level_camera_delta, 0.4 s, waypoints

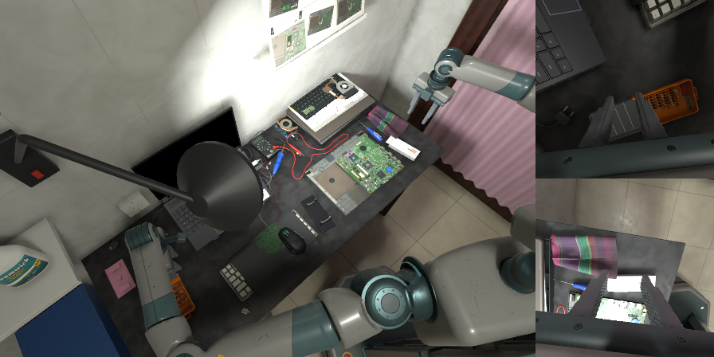R 539 984 790, 0 100 0, 65 0 -76, 56. L -366 1036 244, 2 100 0, 39 -1 -92, 36. Base. Camera 1131, -5 88 47, 100 5 0

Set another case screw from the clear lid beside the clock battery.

R500500500500500500500 L400551523500522503500 B500500500
